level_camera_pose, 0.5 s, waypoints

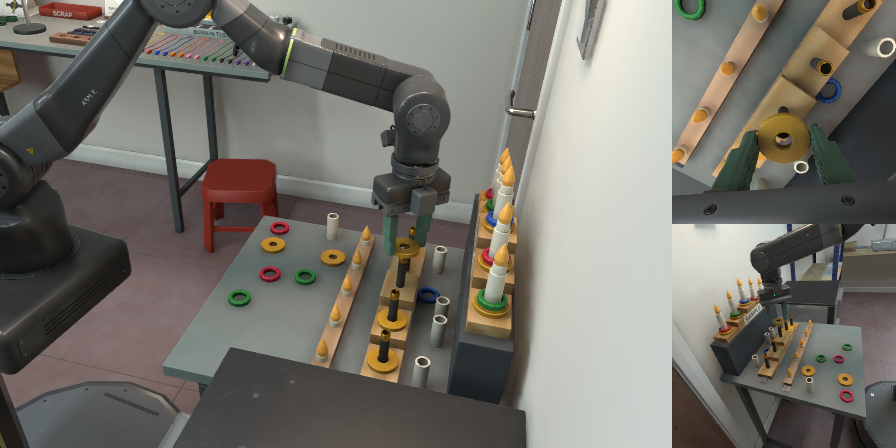R 130 535 778, 0 100 0, 90 0 43, 46. Base. Camera 680, 2 54 84, 100 -4 0
R532634445500600500590500543046 B500500500

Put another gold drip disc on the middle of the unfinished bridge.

R532646444500600500590500543043
